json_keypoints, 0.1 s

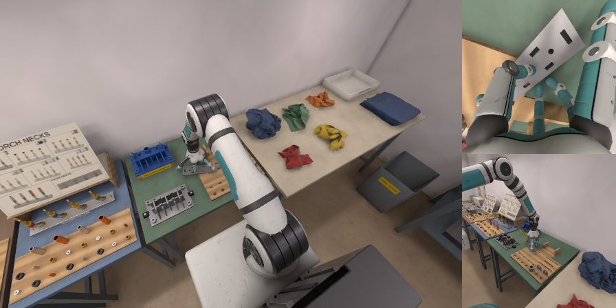R 651 21 828, 0 0 -100, 86 -52 0, 28, tips 0 -22 146, 110 -35 132, 13 17 147, -13 18 147, -110 -36 132. Base. Camera 10 151 1733, 54 -30 -79, -48 -88 0
{"arm": {"points": [650.8, 20.6, 948.4, 631.0, 32.9, 828.3, 671.7, 8.2, 828.5], "thumb": [0.0, -21.8, 146.4], "index": [110.4, -35.5, 131.5], "middle": [12.6, 17.4, 146.5], "ring": [-12.9, 18.0, 146.6], "little": [-109.9, -35.9, 131.9]}, "base": [0.0, 0.0, 0.000]}

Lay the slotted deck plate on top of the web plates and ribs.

{"arm": {"points": [650.3, 20.7, 948.4, 628.8, 34.1, 828.3, 672.9, 7.5, 828.5], "thumb": [0.0, -25.5, 147.1], "index": [113.3, -36.7, 128.6], "middle": [13.3, 18.0, 146.6], "ring": [-14.4, 19.0, 146.7], "little": [-112.5, -37.1, 129.2]}}
